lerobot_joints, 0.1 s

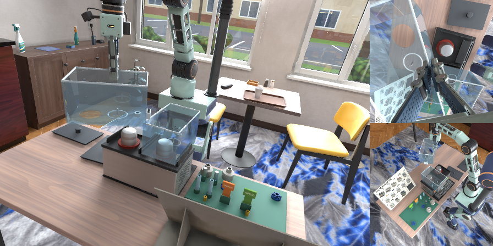R joints 4 22 -2 71 1 87 54, 542 -55 462, 0 0 -100, -88 -48 0, 2. Torso joints 348. Base. Camera 1190 428 691, -85 -29 -44, -37 92 11
{"j1.pos": 4.5, "j2.pos": 21.7, "j3.pos": -2.5, "j4.pos": 71.1, "j5.pos": 0.9, "j6.pos": 87.4, "j7.pos": 54.3, "grip.pos": 2, "t1.pos": 348.1, "forward.pos": 0.0, "left.pos": 0.0, "turn_left.pos": 0.0}

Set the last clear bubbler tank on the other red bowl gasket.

{"j1.pos": 6.3, "j2.pos": 18.4, "j3.pos": -1.4, "j4.pos": 75.3, "j5.pos": 0.6, "j6.pos": 86.4, "j7.pos": 44.4, "grip.pos": 0, "t1.pos": 348.3, "forward.pos": -0.1, "left.pos": 0.2, "turn_left.pos": 0.0}
